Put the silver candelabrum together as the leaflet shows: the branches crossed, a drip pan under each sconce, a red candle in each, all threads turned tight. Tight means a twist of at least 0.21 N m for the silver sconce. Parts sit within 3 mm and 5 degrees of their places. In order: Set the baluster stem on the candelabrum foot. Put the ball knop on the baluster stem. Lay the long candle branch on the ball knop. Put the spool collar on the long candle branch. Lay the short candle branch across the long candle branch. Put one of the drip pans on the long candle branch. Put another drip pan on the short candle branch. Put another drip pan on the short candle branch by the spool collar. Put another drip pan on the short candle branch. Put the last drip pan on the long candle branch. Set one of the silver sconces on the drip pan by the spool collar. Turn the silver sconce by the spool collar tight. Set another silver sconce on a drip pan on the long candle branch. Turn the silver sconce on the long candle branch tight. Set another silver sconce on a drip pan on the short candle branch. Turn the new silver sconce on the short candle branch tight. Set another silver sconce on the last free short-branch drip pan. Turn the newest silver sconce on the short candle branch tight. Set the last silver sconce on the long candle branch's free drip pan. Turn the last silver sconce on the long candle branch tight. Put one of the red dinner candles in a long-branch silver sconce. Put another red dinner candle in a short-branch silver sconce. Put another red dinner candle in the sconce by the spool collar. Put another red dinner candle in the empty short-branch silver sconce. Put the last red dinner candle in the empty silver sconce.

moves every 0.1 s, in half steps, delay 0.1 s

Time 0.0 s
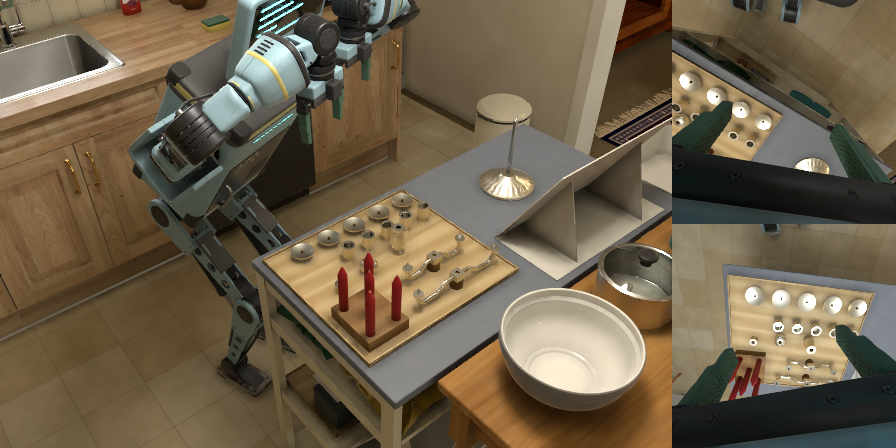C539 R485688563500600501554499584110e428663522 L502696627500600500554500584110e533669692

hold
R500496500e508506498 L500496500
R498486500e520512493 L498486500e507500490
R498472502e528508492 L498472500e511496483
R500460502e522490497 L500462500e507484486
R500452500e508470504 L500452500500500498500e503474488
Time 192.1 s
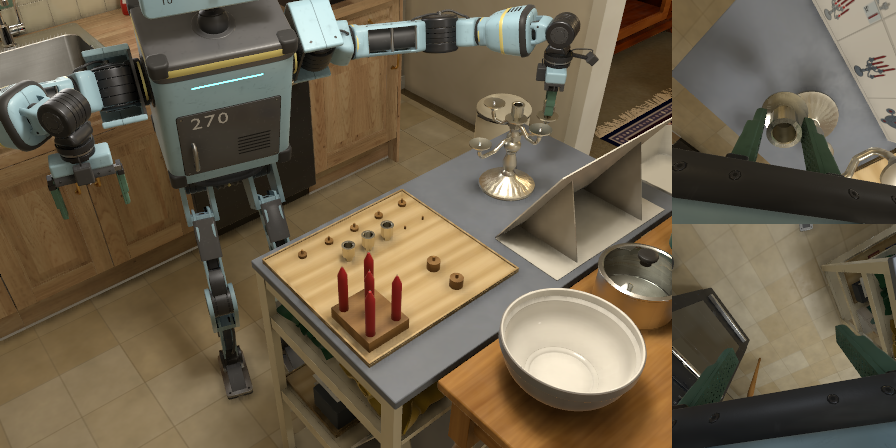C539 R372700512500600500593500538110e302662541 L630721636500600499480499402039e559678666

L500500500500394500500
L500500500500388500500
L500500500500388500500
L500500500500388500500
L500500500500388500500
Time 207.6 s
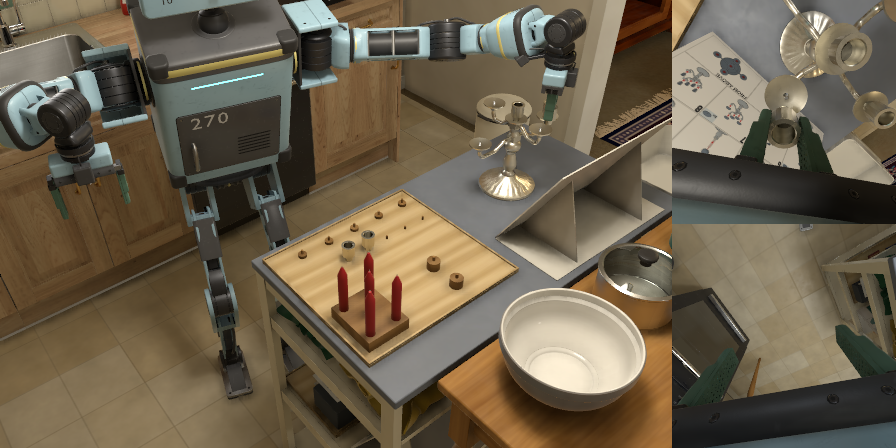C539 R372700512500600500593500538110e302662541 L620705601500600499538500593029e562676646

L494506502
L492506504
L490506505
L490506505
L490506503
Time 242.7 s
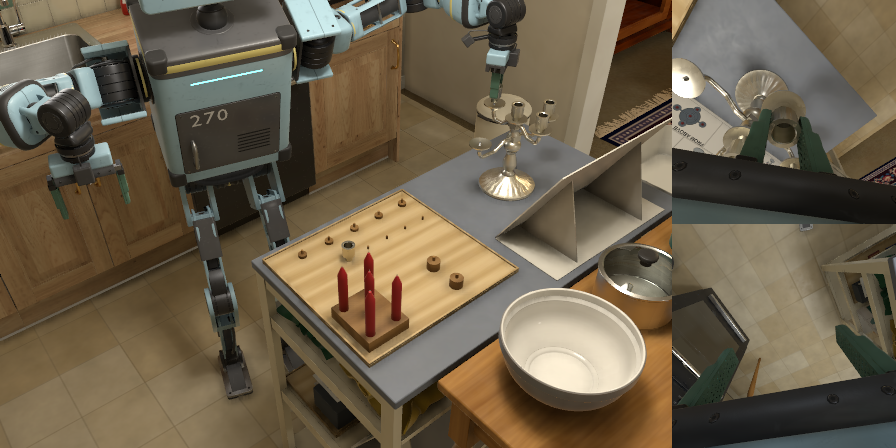C539 R372700512500600500593500538110e302660541 L594709637500600499538501592029e544660696

L498510500
hold
L498502498
hold
L498502498500500500500
L498502498500528500500
L498502498500574500500e502510500
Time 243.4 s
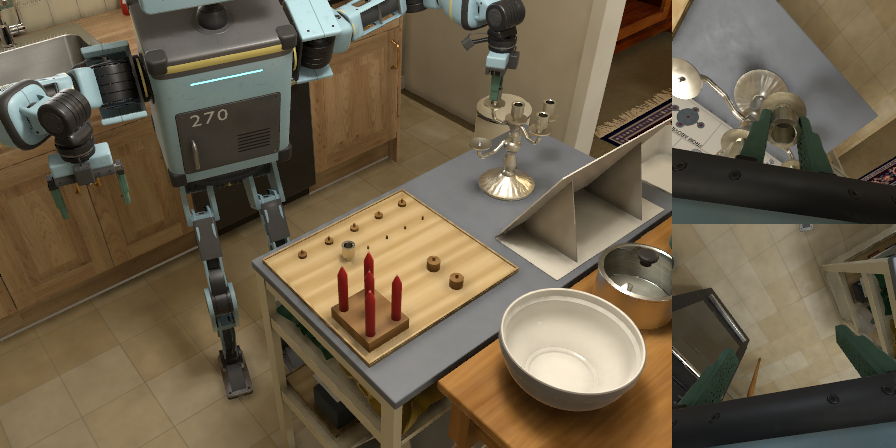C539 R372700512500600500593500538110e302660541 L594710637500600499540501592029e544660696

L498502498500604500500
L498502498500612500500
L498502498500612500500
L498502498500614500500
L498502498500614500500e502510500
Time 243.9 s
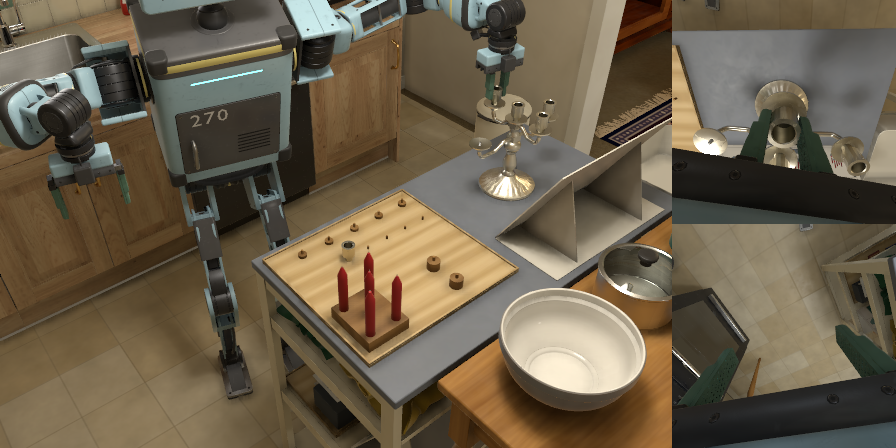C539 R372700512500600500593500538110e302660541 L594710637500600499598500521029e544661696

L498502498500614500500
L498502498500612500500
L498502498500612500500
L498502498500614500500
L498502498500614500500e500506500
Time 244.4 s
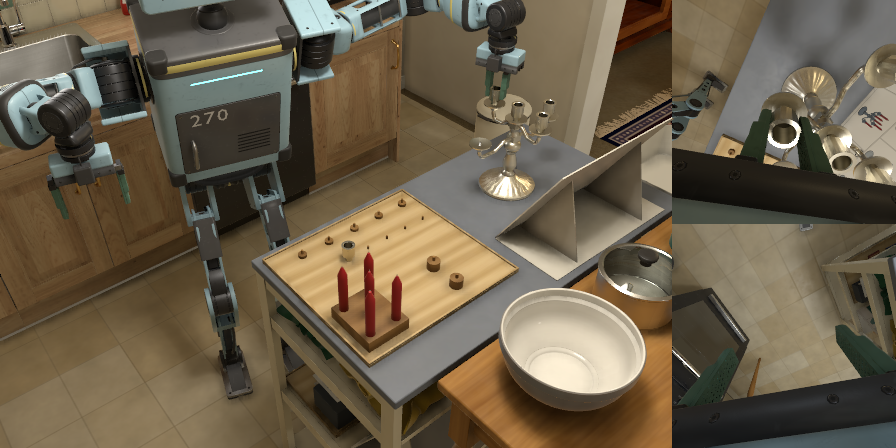C539 R372700512500600500593500538110e302660541 L594710637500600499568500427029e544662696

L498502498500614500500
L498502498500614500500
L498502498500614500500e500508502
L498502498500614500500
L498502498500594500500
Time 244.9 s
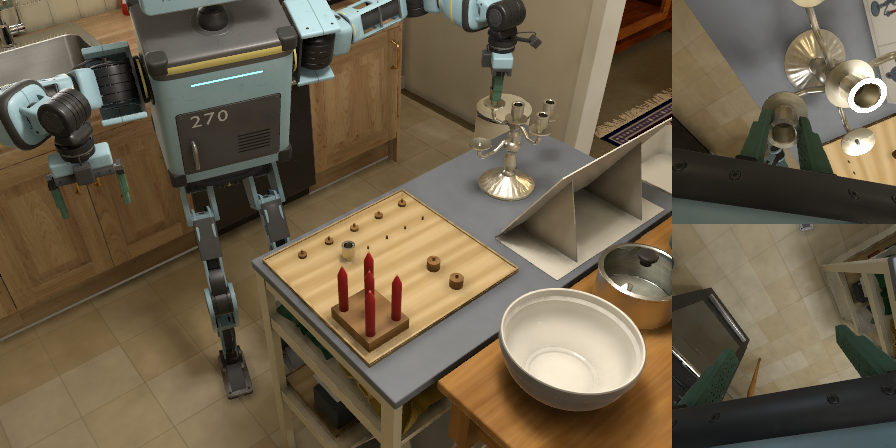C539 R372700512500600500593500538110e302660541 L594710637500600500471500404029e545664696

L498502498500564500500
L498502498500536500500
hold
hold
L500500500
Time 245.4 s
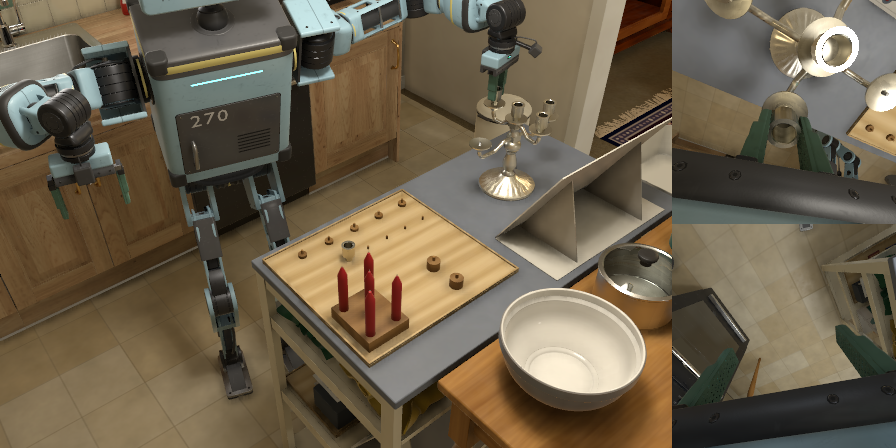C539 R372700512500600500593500538110e302660541 L594710637500600500435500424029e545664696

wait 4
L500500500500500500510
hold
hold
hold
L500500500500480500500
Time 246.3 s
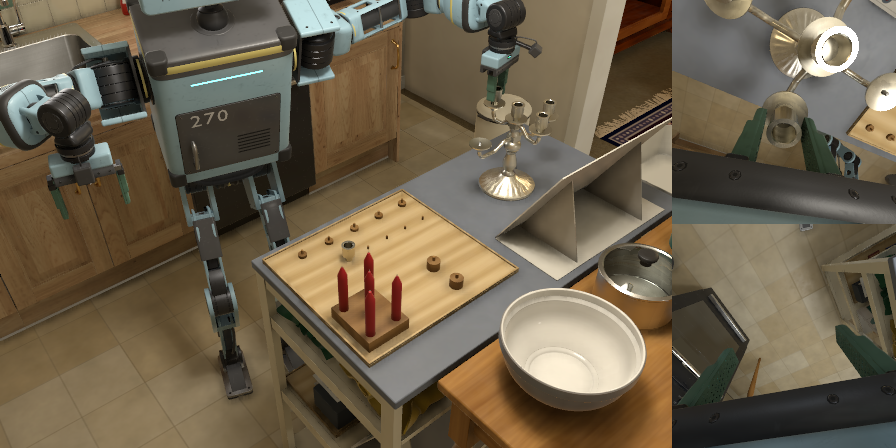C539 R372700512500600500593500538110e302660541 L594710637500600500435500424039e545664696

L498502498500436500500
L498502498500402500500
L498502500500390500500
L500500502500388500500e498500502
L500500500500388500500
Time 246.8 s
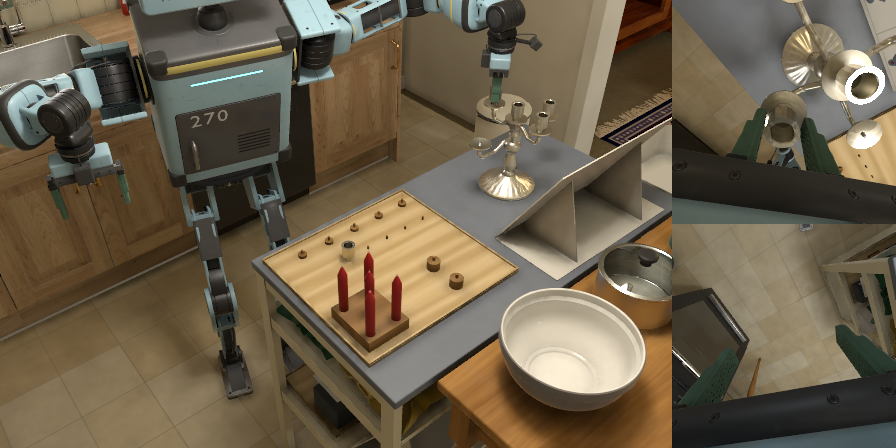C539 R372700512500600500593500538110e302660541 L594711637500600500501500400039e544663696

L500500500500388500500
L500500500500388500500
L500498500500388500500
L500500500500388500500e500500500
L500500500500388500500
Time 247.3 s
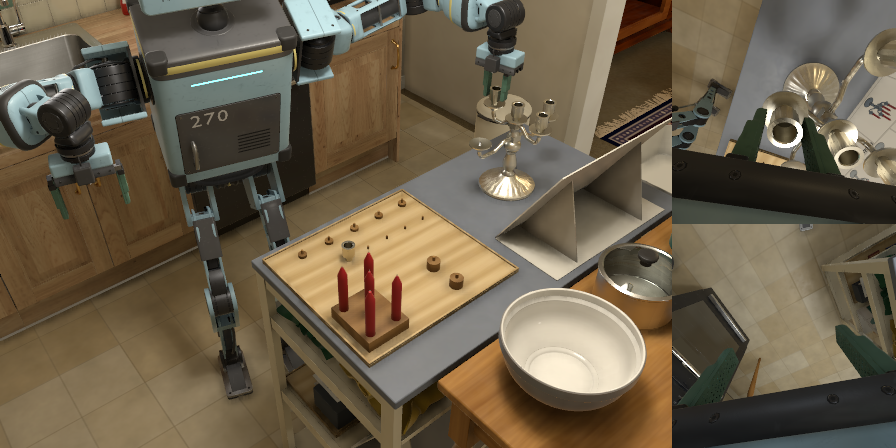C539 R372700512500600500593500538110e302661541 L594710637500600499587500451039e544662696

L500500500500388500500
L500500500500388500500
L500500500500388500500e500498500
L500500500500388500500
L500500500500388500500
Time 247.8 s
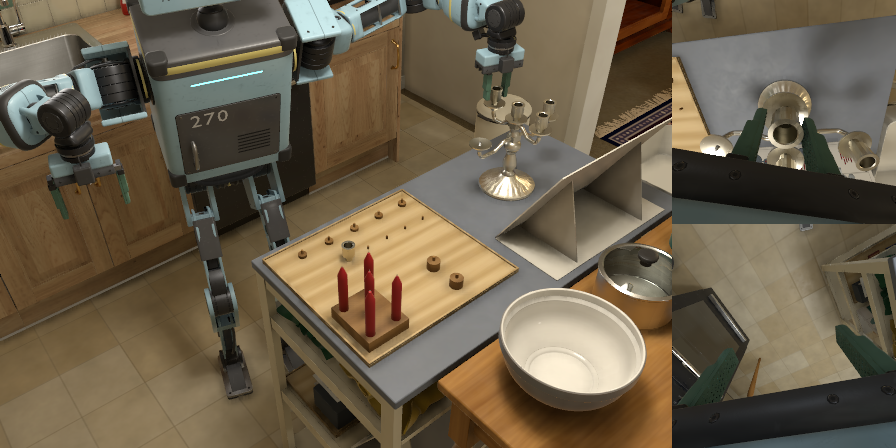C539 R372700512500600500593500538110e302660541 L594710637500600500586500550039e544660696

L500500500500388500500
L500500500500388500500
L500500500500388500500e500500500
L500500500500388500500
L502500500500388500500
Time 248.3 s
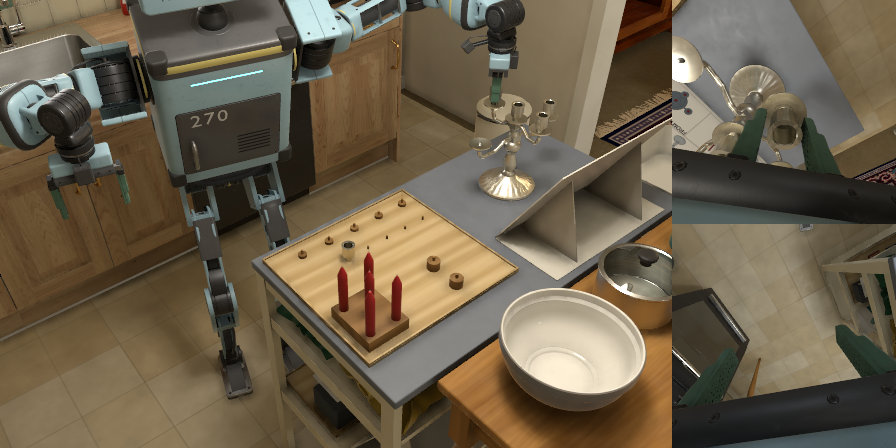C539 R372700512500600500593500538110e302660541 L594710637500600500500500600039e544659696

L500500500500388500500
L500500500498388500500
L500500500500388500500e498494500
L500500500500388500500
L500500500500388500500
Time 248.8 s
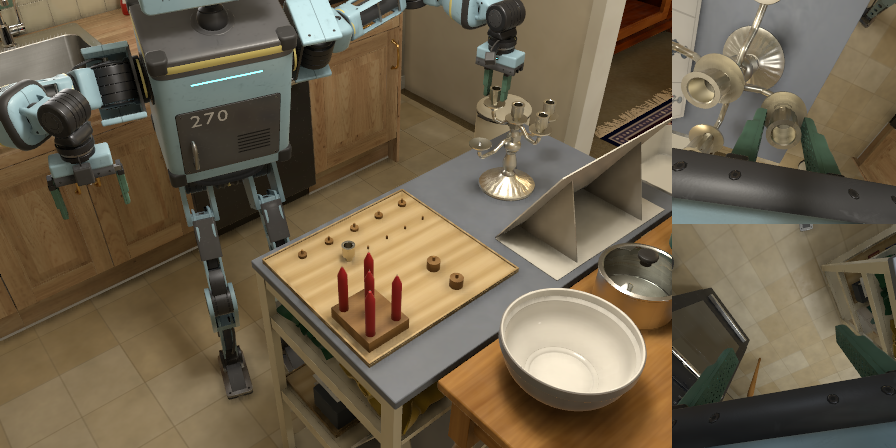C539 R372700512500600500593500538110e302660541 L594710637499600500414500550039e543657695

L500500500500392500500e498496502
L500500500500400500500
L500500500500424500500
L500500500500462500500
hold
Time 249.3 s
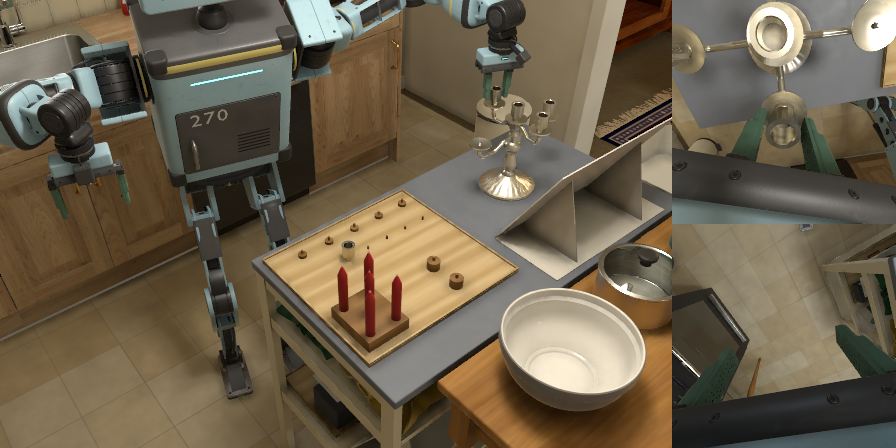C539 R372700512500600500593500538110e302660541 L594710637499600499404499472039e543655695

hold
L500500500500500500461
hold
hold
hold
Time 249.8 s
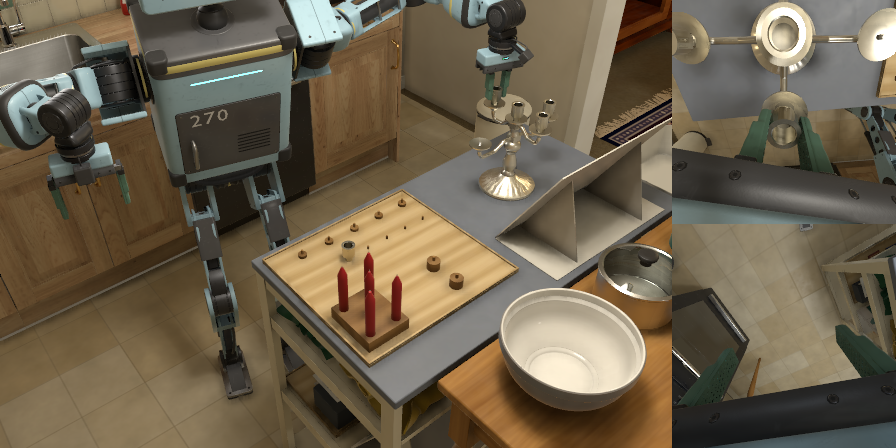C539 R372700512500600500593500538110e302660541 L594710637499600499406499467029e543655695

L498500500500522500500
L498502500500564500500
L498502500500598500500
L498502500500612500500e502514502
L498502500500614500500
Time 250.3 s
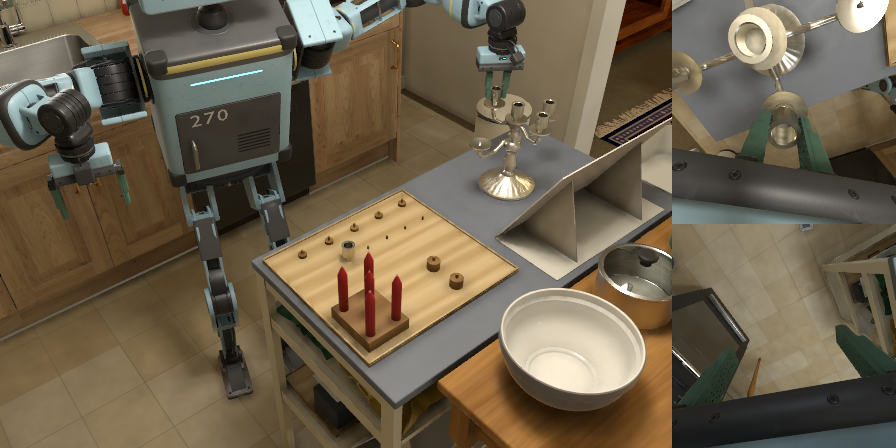C539 R372700512500600500593500538110e302660541 L594710637500600499402500518029e543657696

L498502500500612500500
L500502500500612500500
L500502500500612500500
L500502500500614500500e502510500
L500502500500614500500
